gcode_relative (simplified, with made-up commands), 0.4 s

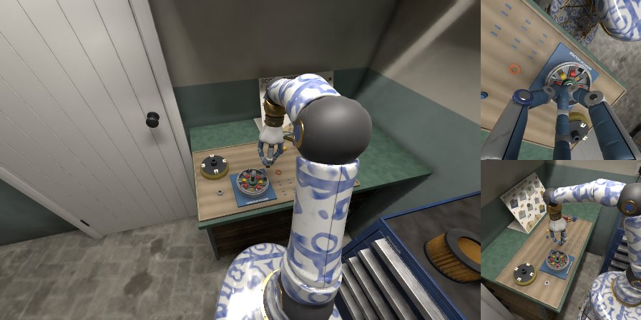R 455 -28 152, -23 6 -97, -21 97 11, 0, tips 0 -9 146, 4 2 145, -6 7 147. Base. Head -8 47. Camera 20 140 644, 68 -10 -73, -14 -99 0

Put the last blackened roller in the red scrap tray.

G91 G1 X43.9 Y-78.0 Z-3.8 A-2.2 B-5.0 C0.1 S0.0
